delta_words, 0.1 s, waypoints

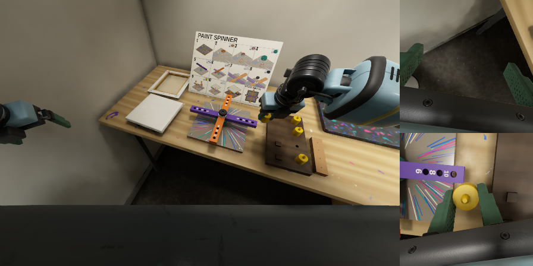R 247 366 354, 1 95 32, 100 0 -4, 30. L -461 313 241, -22 90 38, 86 0 51, 110. Base. Head 0 53. Camera 504, 0 80 60, 100 0 0

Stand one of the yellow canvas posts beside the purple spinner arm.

R left 110 away 40 ccw 12 close 29 L right 0 tipaway 0 B501500500 E501499
